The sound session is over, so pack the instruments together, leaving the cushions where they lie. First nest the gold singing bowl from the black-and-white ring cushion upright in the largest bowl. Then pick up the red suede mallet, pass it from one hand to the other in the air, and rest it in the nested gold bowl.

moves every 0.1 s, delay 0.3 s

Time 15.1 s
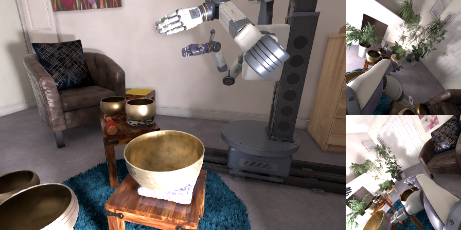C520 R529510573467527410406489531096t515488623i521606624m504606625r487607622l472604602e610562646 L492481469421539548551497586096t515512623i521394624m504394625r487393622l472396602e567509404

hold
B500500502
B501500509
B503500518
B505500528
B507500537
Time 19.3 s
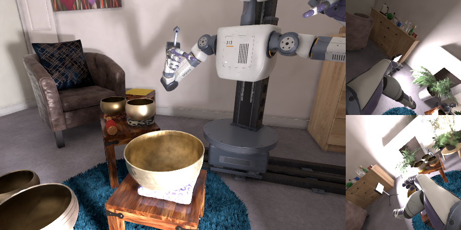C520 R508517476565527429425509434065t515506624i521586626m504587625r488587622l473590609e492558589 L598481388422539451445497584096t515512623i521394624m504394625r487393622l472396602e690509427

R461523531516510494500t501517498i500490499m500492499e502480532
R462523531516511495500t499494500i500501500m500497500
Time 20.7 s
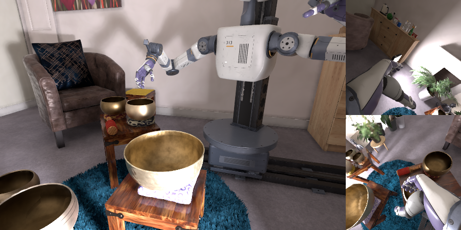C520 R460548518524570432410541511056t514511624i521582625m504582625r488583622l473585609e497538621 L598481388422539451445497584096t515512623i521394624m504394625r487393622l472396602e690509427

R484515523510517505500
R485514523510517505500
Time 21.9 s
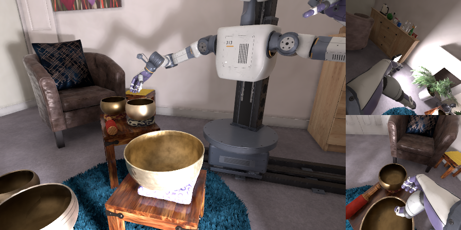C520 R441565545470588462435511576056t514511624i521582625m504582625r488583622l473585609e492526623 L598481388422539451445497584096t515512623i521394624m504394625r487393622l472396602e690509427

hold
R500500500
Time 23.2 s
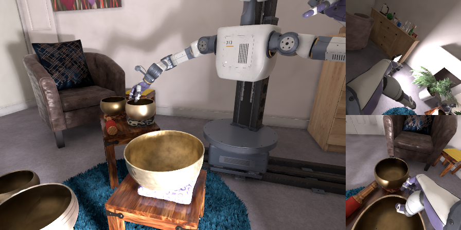C520 R438581543468588464437509577036t515520624i521572625m504571625r488573622l473576609e491531620 L598481388422539451445497584096t515512623i521394624m504394625r487393622l472396602e690509427

Rt500504500i500495500m500495500r500495500l500495500
Rt500504500i500495500m500495500r500495500l500495500
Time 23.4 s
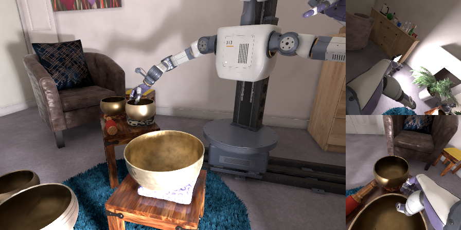C520 R438582543469588464437509577030t515523624i521568625m504568625r488569622l473573609e492532620 L598481388422539451445497584096t515512623i521394624m504394625r487393622l472396602e690509427

Rt500504500i500495500m500495500r500495500l500495500
Rt500504500i500495500m500495500r500495500l500495500
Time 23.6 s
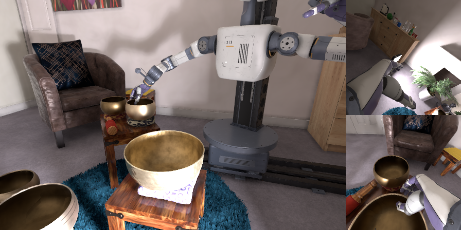C520 R438582543468588464437509577025t515525624i521565625m504565625r488566622l473570609e492532620 L598481388422539451445497584096t515512623i521394624m504394625r487393622l472396602e690509427

Rt500504500i500495500m500495500r500494500l500495500
Rt500505500i500494500m500499500r500494500l500494500
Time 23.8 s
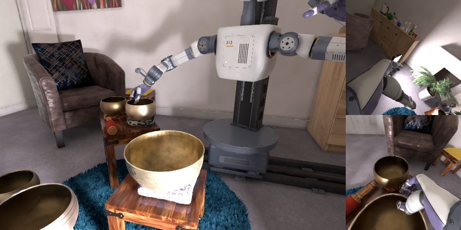C520 R438582543468588464437509577019t515527624i521562626m504562625r488563622l473567609e492532620 L598481388422539451445497584096t515512623i521394624m504394625r487393622l472396602e690509427

Rt499505500i500494500m500500499r500494500l500494500
Rt499505500i500494500r500494500l500494500
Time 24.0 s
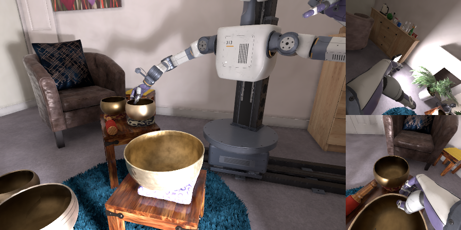C520 R438582543468588464437509577014t515530624i521559626m504559626r488560622l472564609e492532620 L598481388422539451445497584096t515512623i521394624m504394625r487393622l472396602e690509427

Rt500505500i500499499r500499499l500494500
Rt500505500r500500499
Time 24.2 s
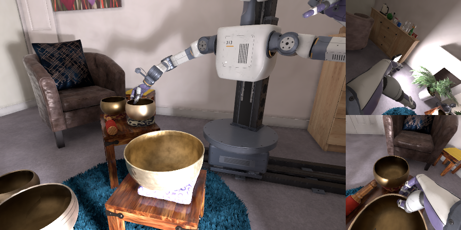C520 R438582543468588465437509577009t515533624i521556626m504559626r488556622l472560609e492532620 L598481388422539451445497584096t515512623i521394624m504394625r487393622l472396602e690509427

Rt500502500i500499499r500499499l500497500
Rt501512496i499488497m500497499l500498500
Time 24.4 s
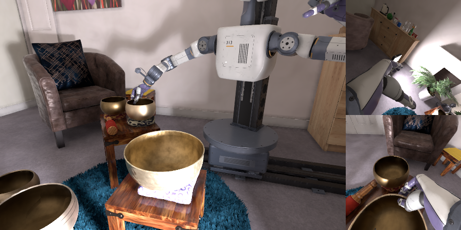C520 R438582543468588464437509577005t515536624i521553626m504559625r487553622l472556610e491532620 L598481388422539451445497584096t515512623i521394624m504394625r487393622l472396602e690509427

Rt503525488i498480493m500493497r501495498
Rt505534481i498476488m500490495r501494497
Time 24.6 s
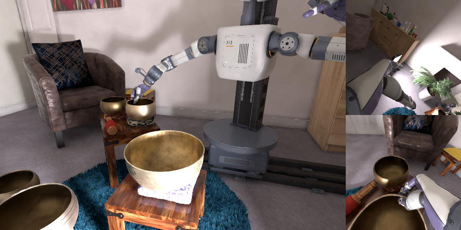C520 R438582543468588464437509577004t515538625i521555626m504559625r487555622l472553610e492532620 L598481388422539451445497584096t515512623i521394624m504394625r487393622l472396602e690509427

Rt505532482r501494497
R500498500t505533482i496477488l500499500
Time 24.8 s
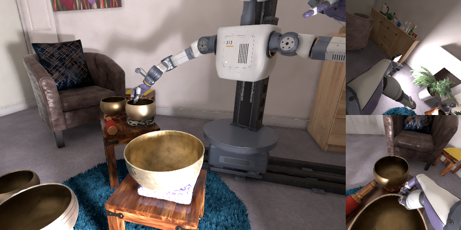C520 R438582543468588465437509577001t515540624i521553626m504558625r487554622l472552610e492532620 L598481388422539451445497584096t515512623i521394624m504394625r487393622l472396602e690509427

R501489500m501492497
R501478500
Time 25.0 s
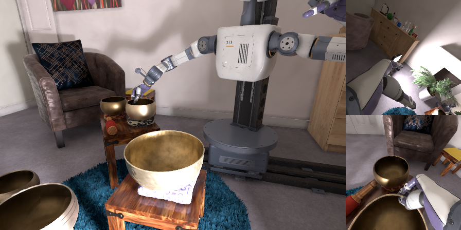C520 R438582543468588465437508578000t515541623i522552626m503556624r487553621l472552610e492532619 L598481388422539451445497584096t515512623i521394624m504394625r487393622l472396602e690509427

R500464499499499500500
R501457495e493484500
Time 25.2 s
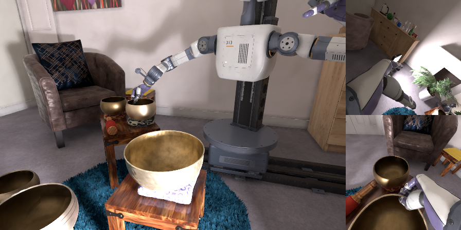C520 R438582543468588465437508578000t514541623i521552626m503556624r487553621l472551610e491531620 L598481388422539451445497584096t515512623i521394624m504394625r487393622l472396602e690509427

R505458481498499499500i498479490l502497499
R510470465498498498500e487523469
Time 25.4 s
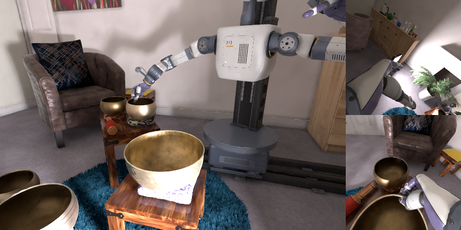C520 R438578543468588466437507578000t513540623i521551626m503557625r487556622l472551610e490528620 L598481388422539451445497584096t515512623i521394624m504394625r487393622l472396602e690509427

R514483452498497497500e482525457
R515491447498497497500e479518452
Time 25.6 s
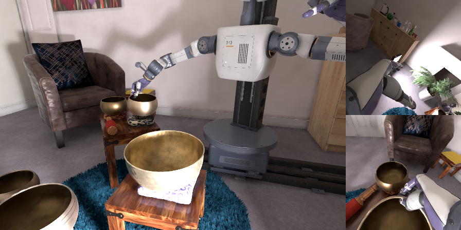C520 R438569542467588466437506577000t512540623i521550625m504557625r487556622l471552610e488528618 L598481388422539451445497584096t515512623i521394624m504394625r487393622l472396602e690508427

R516495446498497498500t509534483m501491496l501498499e479510450
R516495445498497498500e479503450
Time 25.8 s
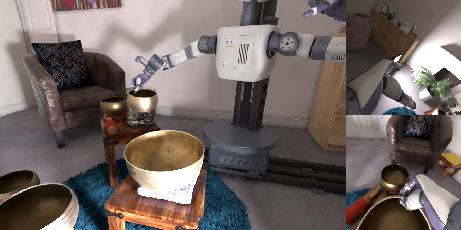C520 R441565534468588465435507576000t512540623i521550626m504557625r487556622l472551610e485534609 L598481388422539451445497584096t515512623i521394624m504394625r487393622l472396602e690508427

R516495445498497498500e480496450
R516495445497497497500t510534482e483493450
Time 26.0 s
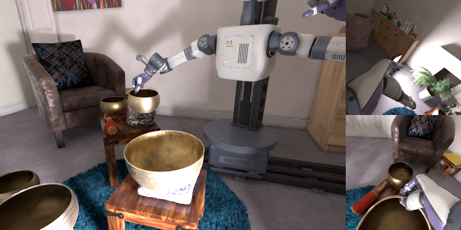C520 R444564523470589465434507575000t512540623i521550626m504557625r487556622l472551610e481537599 L598481388422539451445497584096t515512623i521394624m504394625r487393622l472396602e690508427

R516495446497497497500e485489450
R516495447497497497500e487484451
